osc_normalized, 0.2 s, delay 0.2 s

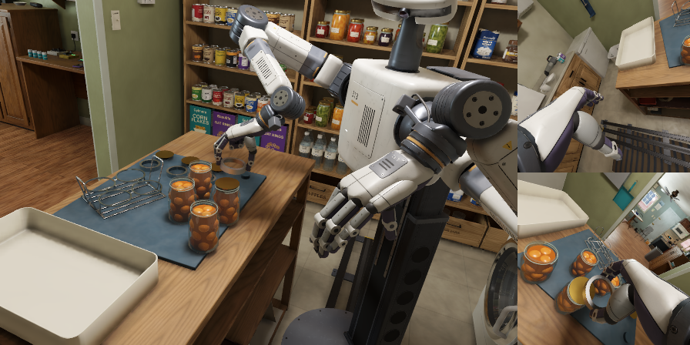R 430 -101 182, 11 -5 -99, 93 -36 12, 65, tips 15 7 125, 24 88 126, 6 88 125, -10 42 56, -22 41 51. L 351 418 314, 0 0 -100, -100 0 0, 96, tips 15 12 123, 21 -106 124, 4 -106 125, -13 -107 122, -28 -104 102. Base. Camera 612 801 623, -24 -86 -45, -97 23 8

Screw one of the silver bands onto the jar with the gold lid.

[0.009, 0.018, -0.014, -0.008, -0.003, 0.037, -0.05, 0.000, 0.000, 0.000, 0.000, 0.000, 0.000, 0.000, 0.000, 0.000, 0.000, 0.000, 0.000, 0.000, 0.000, 0.000, 0.000, 0.000, 0.000, 0.000, 0.000, 0.000, -1.00, 0.000, 0.000, 0.000, 0.000, 0.000, 0.000, 0.000, 0.000, 0.000, 0.000, 0.000, 0.000, 0.000, 0.000, 0.000, 0.000, 0.000, 0.000]
